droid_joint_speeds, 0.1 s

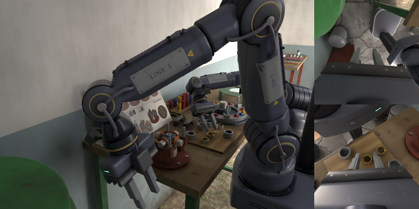R joints 43 74 72 99 -45 92 -98, 349 -113 912, -61 35 -71, 49 87 1, 39. L joints 38 11 -14 92 -16 82 -50, 231 512 1026, -29 -20 -94, -3 -98 21, 36. Torso joints 533. Base. Camera -25 840 1375, 54 -77 -34, -82 -58 1

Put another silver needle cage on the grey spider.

[0.01, 0.04, -0.05, -0.01, -0.05, -0.03, -0.03, 0.64, 0.00, 0.00, 0.00, 0.00, 0.00, 0.00, 0.00, 0.67, 0.000, 0.000, 0.000, 0.00]
